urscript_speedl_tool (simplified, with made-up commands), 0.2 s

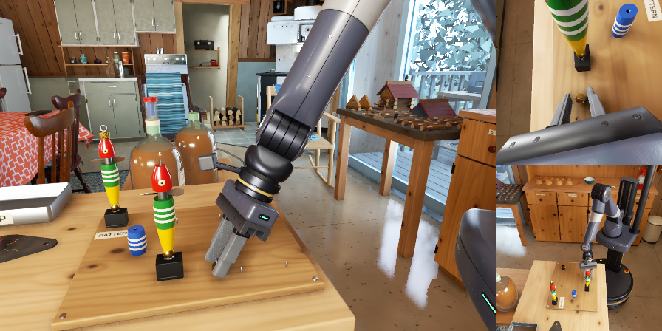R -50 299 428, -46 87 -20, -40 0 92, 32. Camera 320, 0 31 95, 100 0 0

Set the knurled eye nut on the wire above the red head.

speedl(in_tool([-0.005, 0.001, 0.015, 0.00, 0.00, 0.00]), a=5)
rq_move(182)
